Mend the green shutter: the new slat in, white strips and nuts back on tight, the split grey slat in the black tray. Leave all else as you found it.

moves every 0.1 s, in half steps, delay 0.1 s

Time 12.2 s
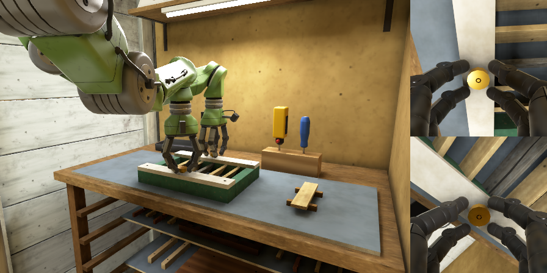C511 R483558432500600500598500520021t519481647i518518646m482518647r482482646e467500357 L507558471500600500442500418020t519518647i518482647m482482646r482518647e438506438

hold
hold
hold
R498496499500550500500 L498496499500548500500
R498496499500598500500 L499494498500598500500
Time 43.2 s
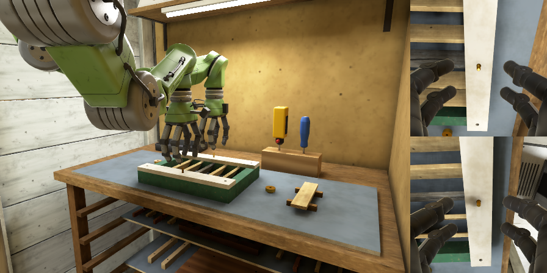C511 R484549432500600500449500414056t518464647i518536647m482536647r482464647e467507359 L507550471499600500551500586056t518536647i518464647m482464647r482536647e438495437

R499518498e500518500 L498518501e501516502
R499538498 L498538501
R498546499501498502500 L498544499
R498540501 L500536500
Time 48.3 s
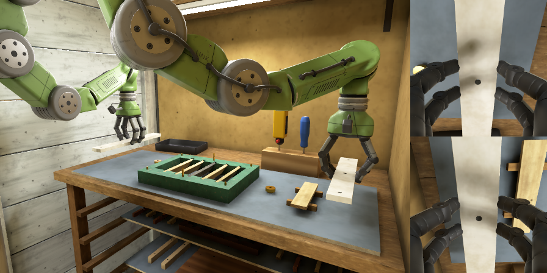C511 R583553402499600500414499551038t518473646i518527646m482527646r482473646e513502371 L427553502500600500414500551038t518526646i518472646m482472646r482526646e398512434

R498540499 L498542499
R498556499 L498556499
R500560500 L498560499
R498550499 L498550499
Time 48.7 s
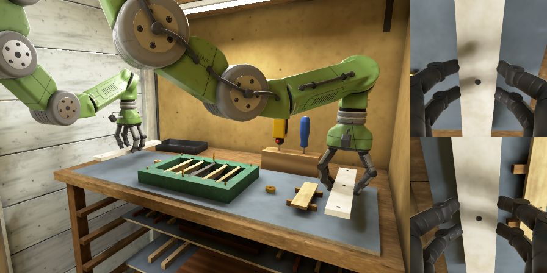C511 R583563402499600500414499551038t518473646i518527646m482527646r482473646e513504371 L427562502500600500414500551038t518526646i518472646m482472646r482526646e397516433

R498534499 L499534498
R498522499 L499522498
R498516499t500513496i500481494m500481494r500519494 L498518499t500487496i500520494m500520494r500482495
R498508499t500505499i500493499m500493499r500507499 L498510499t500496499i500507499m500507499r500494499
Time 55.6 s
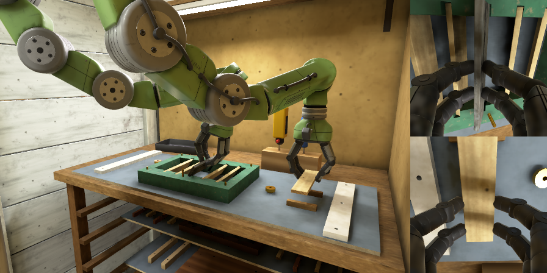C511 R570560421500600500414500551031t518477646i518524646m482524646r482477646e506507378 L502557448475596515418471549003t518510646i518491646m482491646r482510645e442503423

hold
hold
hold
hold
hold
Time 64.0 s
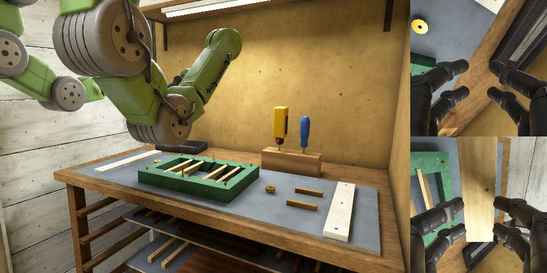C511 R474521454439571536439430536031t518477646i518524646m482524646r482477646e479517375 L458534510534591523497477597022t518519647i518481647m482481647r482519647e401506435

L495464398453464480500
L493464400449464481500
L493464400448464483500
L495464400449464487500
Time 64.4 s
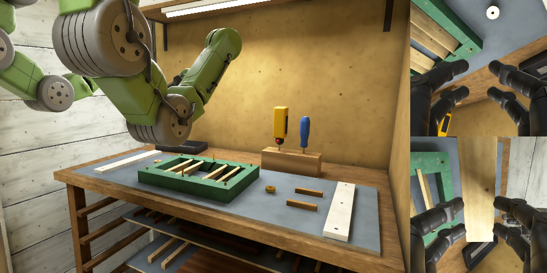C511 R474521454439571536439430536031t518477646i518524646m482524646r482477646e479517375 L457527488545589502470513594022t518519647i518481647m482481647r482519647e397506428

L495464398447466490500
L495464398445468490500
L493464398446468492500
L495470414453472494500
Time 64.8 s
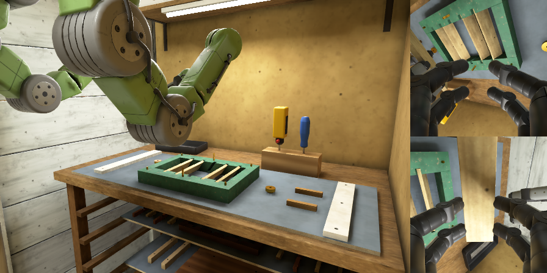C511 R474521454439571536439430536031t518477646i518524646m482524646r482477646e479517375 L456518466554582482450548572022t518519647i518481647m482481647r482519647e392506420

L497486451470486498500
L500496484
hold
hold
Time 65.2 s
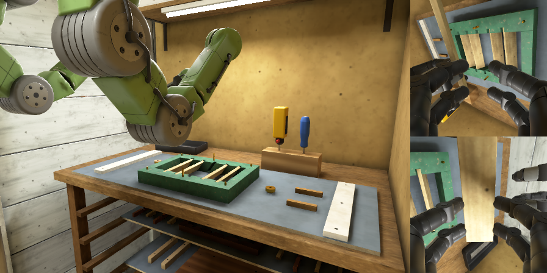C511 R474521454439571536439430536031t518477646i518524646m482524646r482477646e479517375 L456515457557578473445560558022t518519647i518481647m482481647r482519647e390506415

L499500496500500500500
hold
hold
hold
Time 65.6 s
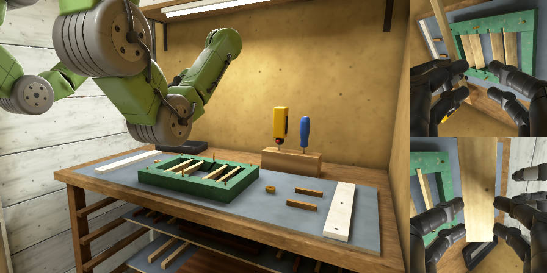C511 R474521454439571536439430536031t518477646i518524646m482524646r482477646e479517375 L456515457557578473445560558022t518519647i518481647m482481647r482519647e390506415

hold
L500500500
L500502500
hold
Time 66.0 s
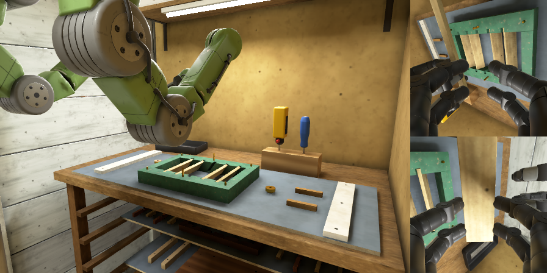C511 R474521454439571536439430536031t518477646i518524646m482524646r482477646e479517375 L456516457557578473445560558022t518519647i518481647m482481647r482519647e390506415

hold
hold
R504498505 L505496486492494500500t500499500i500501500m500501500r500499500
R509498516 L511494472483490498500
R512500520e508494512 L517494464477486498500e501526502
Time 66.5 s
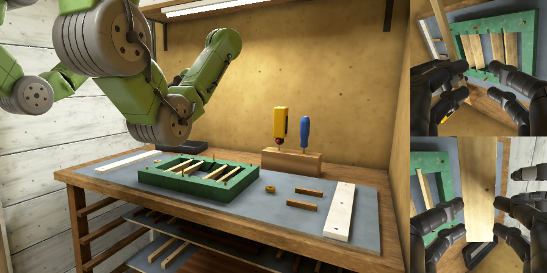C511 R474521454439571536439430536031t518477646i518524646m482524646r482477646e479517375 L456516456557577472444561556022t518519647i518481647m482481647r482519647e390507415

R511500516e504492507 L518496462475486499500e502530501
R507498509 L520502466479488500500
L521508469485492500500
L517512479492496500500
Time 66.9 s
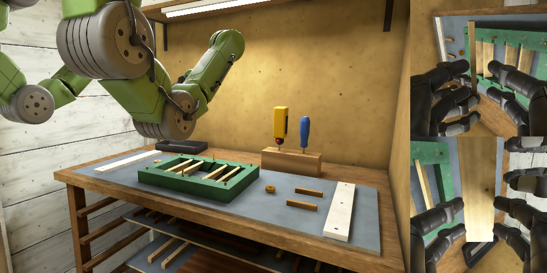C511 R477521458439571535439430536031t518477646i518524646m482524646r482477646e481515378 L460515449561572466440570539020t518518647i518481647m482482647r482518646e390513415

L515514486
L512514490
L510512493t500497500i500504500m500503500r500497500
Lt500495500i500506500m500505500r500495500
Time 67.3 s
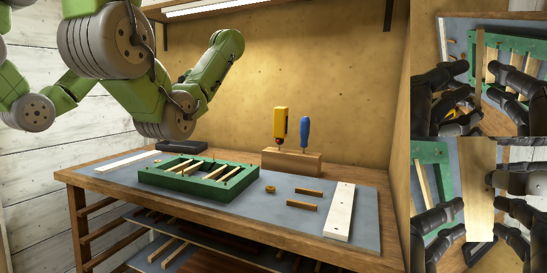C511 R477521458439571536439430536031t518477646i518524646m482524646r482477646e481515378 L464518445561571464439571535020t518518647i518481647m482482647r482518646e390518415

L501502496t500495500i500506500m500505500
Re500498500 Lt500495500i500506500m500505500r500495500e506512507
Lt500495500i500506499m500505500r500495500
Lt500495500i500506499m500505500r500495500
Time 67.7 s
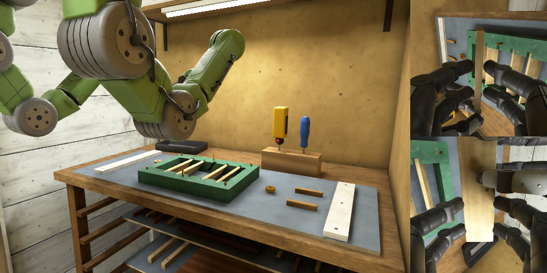C511 R477521458439571536439430536031t518477646i518524646m482524646r482477646e481515378 L465519445561571464439571535008t518512647i518488647m482487647r482513647e391520416

Lt500499500i500501499m500506500r500495500
Rt500508498i500488497m500488497r500512497e504512505 Lt500498499i500503499m500503499r500498499e500498500
R497500497t500503499i500496499m500496499r500504499 L499500498t500493497i500510496m500509496r500493497
Rt500499500i500501500m500501500r500499500 Lt500489495i500516493m500514493r500487493
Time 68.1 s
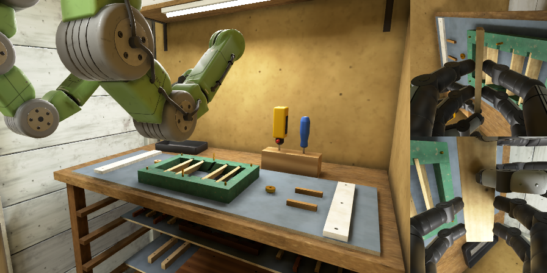C511 R477521458439571536439430536031t518477646i518524646m482524646r482477646e481516378 L465519445561571464439571536006t518511647i518489647m482489648r482510647e391521416

Rt500499500i500501500m500501500r500499500 Lt500487494i500518492m500517492r500483492
R501496498t500498500i500502500m500502500r500498500
R510486493t500498500i500502500m500502500r500498500 Lm500516492
R520476488t500494500i500506500m500506500r500494500 Lr500485493
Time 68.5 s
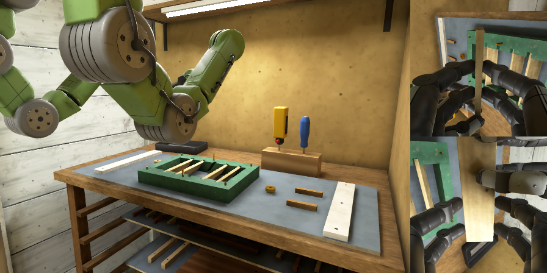C511 R477521458439571536439430536035t518475646i518526646m482526647r482475647e482516379 L465519445561571464439571535003t518509647i518491647m482490647r482509646e391521416

R526470482t500492500i500507500m500507500r500492500
R528466480
R524466481
R520472484r500498500
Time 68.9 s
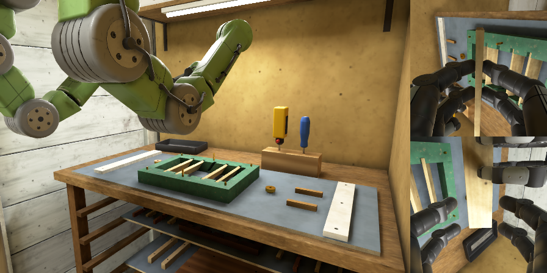C511 R482515455439571536439430536049t518467646i518532647m482532647r482468647e483510378 L465519445561571464439571535003t518509647i518491647m482491646r482509646e391521416

R512482490i500501500
hold
hold
hold
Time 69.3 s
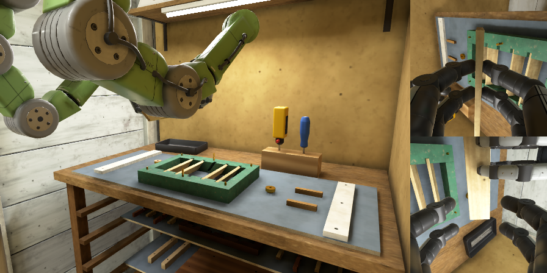C511 R485511453439571536439430536051t518466646i518534646m482533647r482466647e483504376 L465519445561571464439571535003t518509647i518491647m482491646r482509646e391521416

hold
R521508486499500496500t500498500i500502500m500503500r500498500 L512508497507500510500
R545520475495500491500 L526516495515500523500
R565528463492500488500t500498500m500502500r500498500 L540524493522500533500
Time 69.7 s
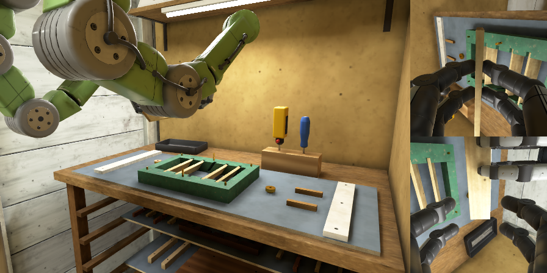C511 R487512452440572535438431536052t518466646i518534646m482534647r482466647e484503375 L466520445559573466437568537003t518509647i518491647m482491646r482509646e392520417

R579534457491500484500 L545528492528500540500
R587538453491500482500 L549530491528500542500
R589538453488500480500 L550530492528500542500
R589538453488500480500 L548530493528500542500
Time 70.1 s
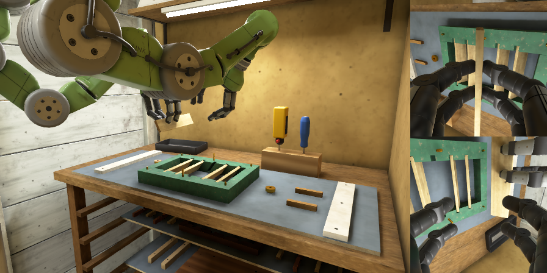C511 R503519444448580531431440540055t518464646i518535646m482536646r482464647e485495372 L475527444536591480422541547003t518509647i518491647m482491646r482509646e400513421

R587538453488500480500 L547530491530498541500
R587540453488500480500 L547532491530498541500
R587538453490500480500 L548532493528500542500
R587538453490500480500 L550534492528500542500
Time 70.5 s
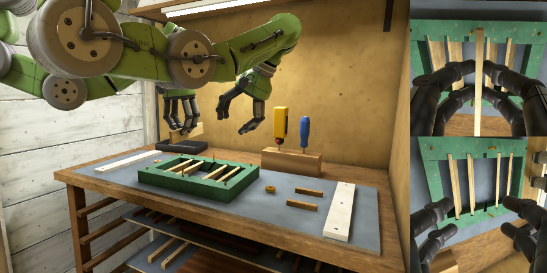C511 R523528433459588524424453545055t518464646i518535646m482536646r482464647e490490371 L485534443504600501414503551003t518509647i518491647m482491646r482509646e415503421

R587538453488500480500 L550534492528500542500
R587538453488500480500e530500502 L548536493528500542500
R585538456490502480500e532504502 L546536494528500540500e610432484
R585538456490502480500 L538540494524500533500e602434484
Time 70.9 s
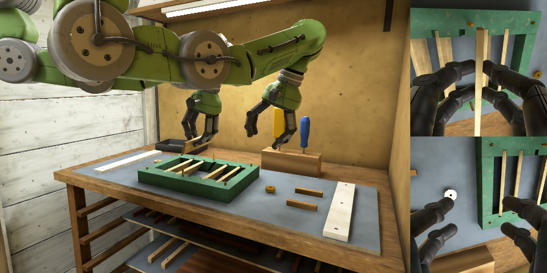C511 R542537423471594516418467547055t518464646i518535646m482536646r482464647e496491371 L495542442472594521420465548003t518509647i518491647m482491646r482509646e436493419

R587538455488500478500 L529544494519500524500
R585540454488500478500 L513548496510500514500
R585536456490500480500 L502540501
R581536457490500480500 L494528502
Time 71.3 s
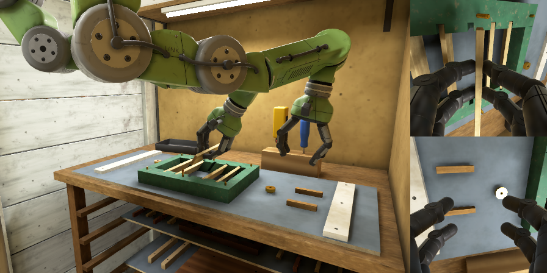C511 R562546413484598509415482550055t518464646i518535646m482536646r482464647e503493371 L501551441454582534429443542003t518509647i518491647m482491646r482509646e454484416

R578532460490500480500e534500501
R567528465491502482500e529500500 Le501498502
R551522473494502487500
R525512487498500492500
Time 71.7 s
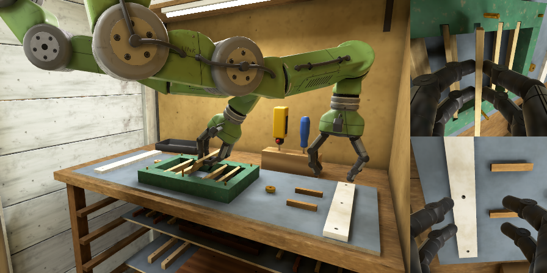C511 R579553404496600502414496550055t518464646i518535646m482536646r482464647e511494371 L501554442454582533429444542003t518509647i518491647m482491646r482509646e454486417

hold
hold
R496496501
hold
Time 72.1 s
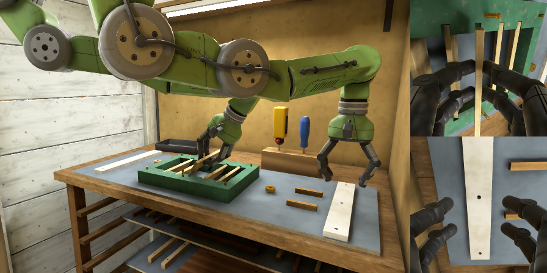C511 R583555402499600501414499550055t518464646i518535646m482536646r482464647e512494371 L501554442454582533429444542003t518509647i518491647m482491646r482509646e454486417

hold
R496498501
L496498501
hold
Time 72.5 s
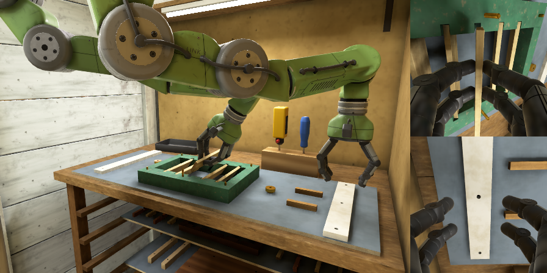C511 R583555402500600501414499550055t518464646i518535646m482536646r482464647e512494371 L501554442454582533429444542003t518509647i518491647m482491646r482509646e454486417

hold
hold
L488506503502502499500t500489495i500515493m500514494r500486494
L483514505t500490496i500514494m500512495r500487495
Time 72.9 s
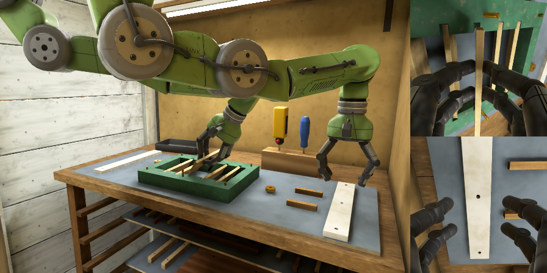C511 R583555402500600501414499550055t518464646i518535646m482536646r482464647e512494371 L501554442454583533429444542003t518509647i518491647m482491646r482509646e454486417

L485514504t500491496i500513494m500511495r500488495
L492510502502500499500i500512495r500489495
L498506499504496499500m500510495
L499504496503494497500t500492496i500511495r500490495
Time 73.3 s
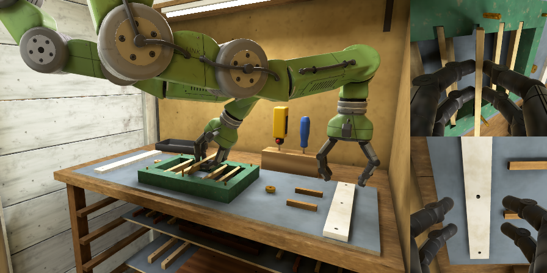C511 R583555402500600501414499550055t518464646i518535646m482536646r482464647e512494371 L499558443455582535429443541003t518509647i518490647m482490647r482509646e452489417

L497504497503498497500m500510496r500490496
L491506496r500491496
L488502495t500492497
L488500495498500501500
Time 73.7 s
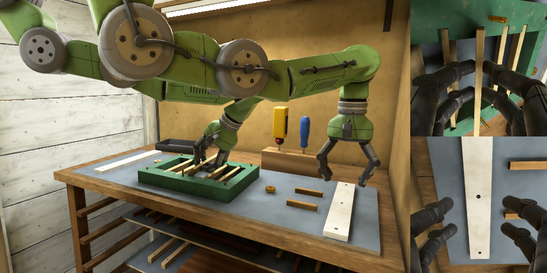C511 R583555402500600501414499550055t518464646i518535646m482536646r482464647e512494371 L499559442455582536428443539003t518509646i518490647m482490647r482509646e451491416

L489502499495498504500
L492504500493498504500
L496504499495500504500
L498504499495504504500
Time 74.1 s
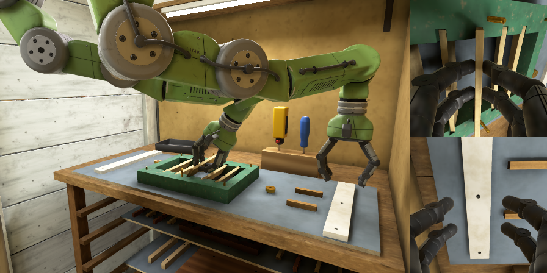C511 R583555402500600501414499550055t518464646i518535646m482536646r482464647e512494371 L498559442453582533428443540003t518509647i518490647m482490646r482510646e451490417

L496502501
L494502502496500501500
L495504504496498501500
L493506506496496499500
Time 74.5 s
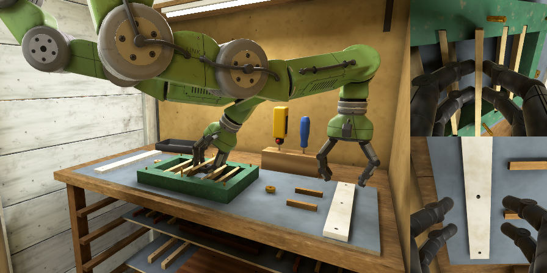C511 R583555402500600501414499550055t518464646i518535646m482536646r482464647e512494371 L498560442452582531430443543003t518509647i518490647m482490646r482510646e452490417

L491508507492496494500
L488510508487496485500
L484512509485498477500
L480516510484500473500
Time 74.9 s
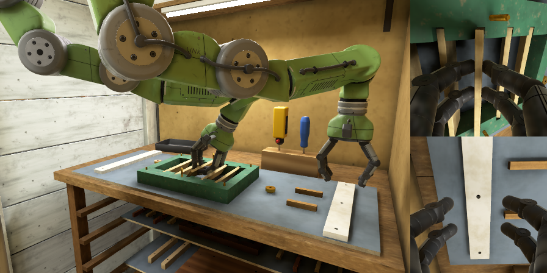C511 R583555402500600501414499550055t518464646i518535646m482536646r482464647e512494371 L496563444457587523425451544003t518509647i518490647m482490647r482510646e449493420

L478520510484500473500
L478522510487500477500
L485516506492500486500
L492506502
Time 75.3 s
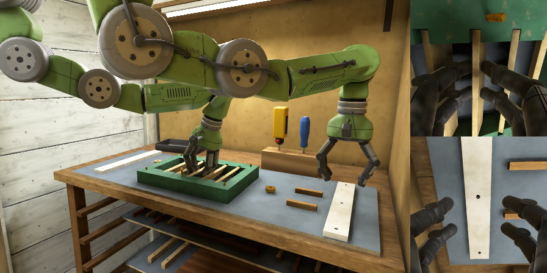C511 R583555402500600501414499550055t518464646i518535646m482536646r482464647e512494371 L493567445474595514418470549003t518509646i518489647m482489647r482509645e435503422

hold
Lt500494498r500493498
Lt500495498i500509496m500508496r500495498
Lt500498499i500503499m500503499r500498499
Lt500501500i500499500m500499500r500501500
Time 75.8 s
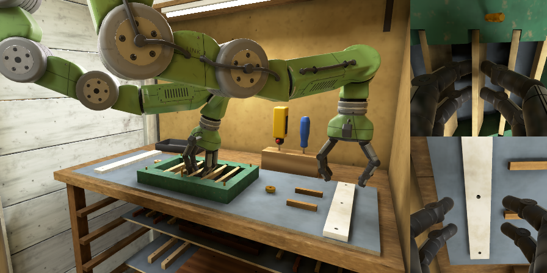C511 R583555402500600501414499550055t518464646i518535646m482536646r482464647e512494371 L493567445475596514418471549004t518509646i518489647m482489647r482509645e433504422

Li500499500m500499500
L498498499t500502500i500498500m500498500r500502500
L507486494t500503500i500498500m500498500r500502500
L514470490t500506500i500495499m500495499r500506500
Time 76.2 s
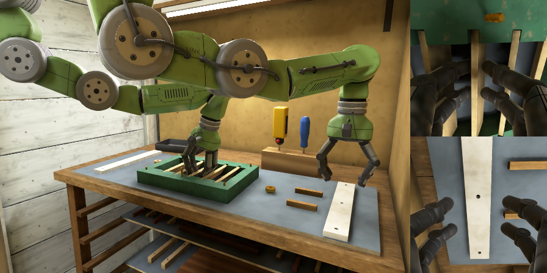C511 R583555402500600501414499550055t518464646i518535646m482536646r482464647e512494371 L493567445474596514418471549008t518511646i518486648m482486647r482511645e433504422

L514452490i500496499m500496499r500506501
L507440494t500502500i500499499m500499499r500504501
L491428507499500498500t500506500i500495500m500495500r500508501
L472426524499500496500t500511500i500490500m500490500r500512500
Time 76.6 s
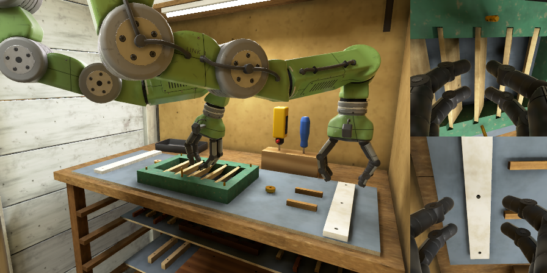C511 R583555402500600501414499550055t518464646i518535646m482536646r482464647e512494371 L496556444475596514418472549017t518516646i518483647m482483646r482516646e435500421

L444452545496500495500t500516500i500485500m500485500r500517500
L423484561496500493500t500515500i500485500m500484500r500516500
L415500569496500493500m500489500r500510500
L413504570496500493500i500494500
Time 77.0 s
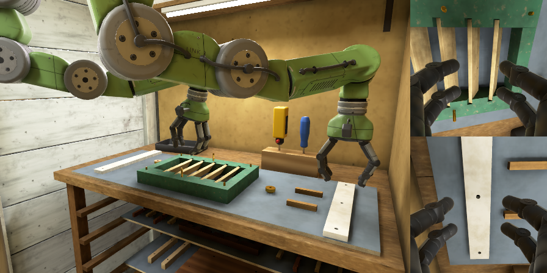C511 R583555402500600501414499550055t518464646i518535646m482536646r482464647e512494371 L484548454481597511416478550049t518533647i518468647m482468647r482533646e425498424

L415504569496500493500
L415504569496500493500
L415504569496500493500
L415504567496500493500
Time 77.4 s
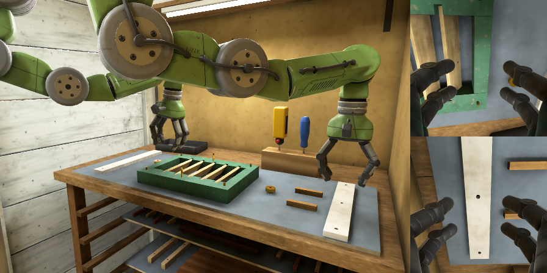C511 R583555402500600501414499550055t518464646i518535646m482536646r482464647e512494371 L466549469487599508415485551055t518536647i518464647m482464647r482536646e411502425

L415504569496500493500
L415504569496500495500e469498507
L415504567496500495500e473496507
L417502567496500493500e478498512
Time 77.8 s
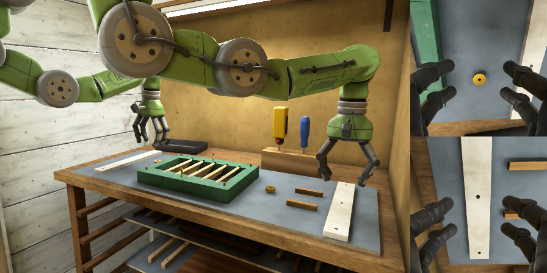C511 R583555402500600501414499550055t518464646i518535646m482536646r482464647e512494371 L449550484493600504415492551055t518536647i518464647m482464647r482536646e402503426

L419504566496500493500e484502517
L421502566498500492500e487498522
L433502552498500494500
L450502537499500496500
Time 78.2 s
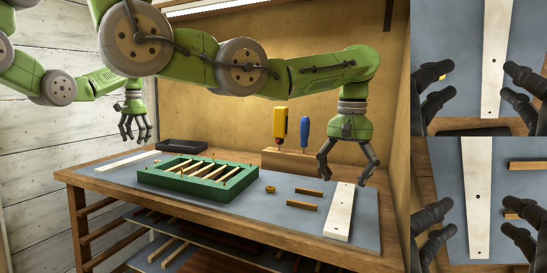C511 R583555402500600501414499550055t518464646i518535646m482536646r482464647e512494371 L432551498499600501414499551055t518536647i518464647m482464647r482536646e398503430

L472500520
hold
hold
hold
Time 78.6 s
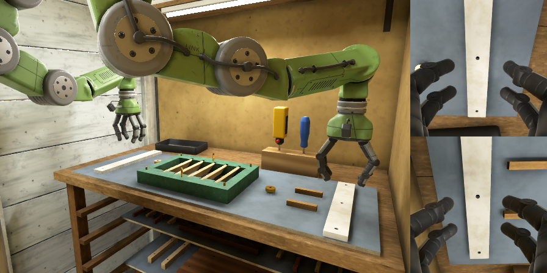C511 R583555402500600501414499550055t518464646i518535646m482536646r482464647e512494371 L427551502500600500414500552055t518536647i518464647m482464647r482536646e397502432

hold
hold
L499500498
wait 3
R498516499 L500522500
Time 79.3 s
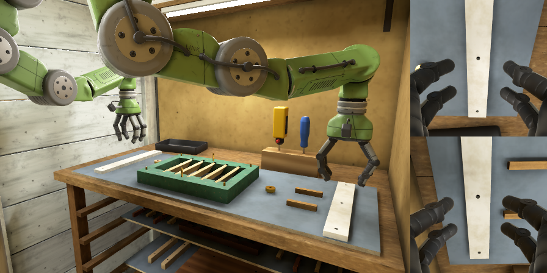C511 R583555402500600501414499550055t518464646i518535646m482536646r482464647e512494371 L427551502500600501414500551055t518536647i518464647m482464647r482536646e397502432

R497536497499502498500 L500546500
R497548497 L498562499500498500500
R497548497 L498562499
R497540497 L499554498
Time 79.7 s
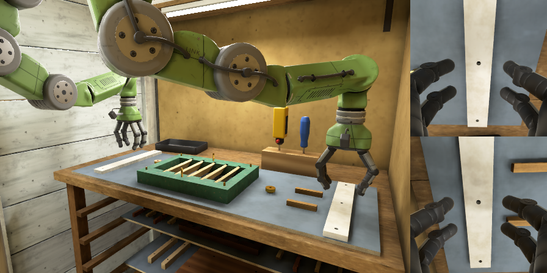C511 R583562402500600500414500551055t518464646i518535646m482536646r482464647e512497371 L428559502500600500414500551055t518536647i518464647m482464647r482536646e397506431

R497530497500500500500 L500540500499500498500
R499522498 L498530499
R499518498t500503500i500497500m500497500r500503500 L498522499t500497500i500503500m500503500r500497500
R498510499t500505500i500495500m500495500r500505500 L498514499t500495500i500505500m500505500r500495500
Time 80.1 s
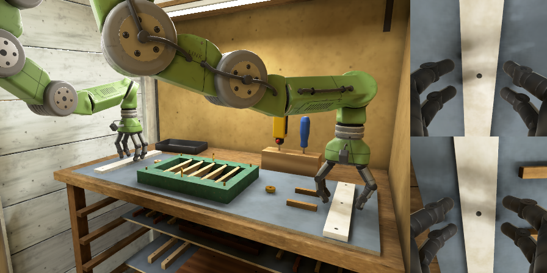C511 R583569402500600500414500551055t518464646i518535646m482536646r482464647e512499371 L428569502500600499414500551055t518536647i518464647m482464647r482536646e396510431

R498504499r500505500 L498506499t500495500i500505500
Rt500505500i500495500m500495500r500505500 L498502499t500495500i500505500m500505500r500495500
Rt500505500i500495500m500495500r500505500 Lt500495500i500505500m500505500r500495500
Rt500505500i500495500m500495500r500505500 Lt500495500i500505500m500505500r500495500
